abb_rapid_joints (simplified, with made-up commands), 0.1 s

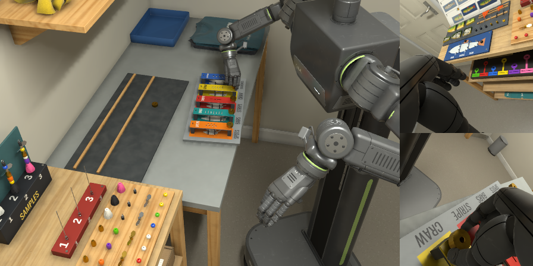R joints -57 55 30 94 105 -74 -117, 176 -464 887, 0 0 -100, 5 100 0, 14, tips 13 20 105, 13 58 105, 5 36 62, -9 34 55, -18 33 50. L joints 116 104 -101 136 -109 77 -137, 380 388 1194, 0 0 -100, -99 -17 0, 81, tips 13 10 103, 18 -89 104, 3 -90 105, -11 -90 102, -24 -88 86. Torso joints 862. Base. Camera 698 927 1963, -19 -72 -67, -96 27 -2
T_ROB_R: MoveAbsJ [-57.1,55.2,30.4,94.3,104.8,-74.3,-116.8], v10, fine, tool0;
T_ROB_R: g_MoveTo 13.9;
T_ROB_R: Set_thumb [13.3,20.4,104.6];
T_ROB_R: Set_index [12.9,57.5,105.2];
T_ROB_R: Set_middle [5.3,36.2,61.9];
T_ROB_R: Set_ring [-8.6,34.1,55.5];
T_ROB_R: Set_little [-18.0,33.0,49.9];
T_ROB_L: MoveAbsJ [116.1,104.0,-101.3,135.9,-109.1,76.9,-137.2], v10, fine, tool0;
T_ROB_L: g_MoveTo 80.6;
T_ROB_L: Set_thumb [12.7,10.4,103.3];
T_ROB_L: Set_index [17.7,-89.0,104.3];
T_ROB_L: Set_middle [3.3,-89.5,105.2];
T_ROB_L: Set_ring [-10.5,-90.1,102.1];
T_ROB_L: Set_little [-23.7,-87.9,85.7];
Set_torso [861.5];
Set_base [0.0,0.0,0.0];

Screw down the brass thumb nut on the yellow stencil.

T_ROB_R: MoveAbsJ [-59.2,55.7,31.2,94.3,107.3,-72.3,-115.7], v100, fine, tool0;
T_ROB_R: g_MoveTo 10.6;
T_ROB_R: Set_thumb [13.1,22.9,104.5];
T_ROB_R: Set_index [12.9,56.5,105.2];
T_ROB_R: Set_middle [5.2,36.3,62.1];
T_ROB_R: Set_ring [-8.7,34.1,54.7];
T_ROB_R: Set_little [-17.7,33.0,50.0];
T_ROB_L: MoveAbsJ [116.3,104.1,-101.0,136.0,-108.8,77.2,-137.3], v20, fine, tool0;
Set_torso [860.0];
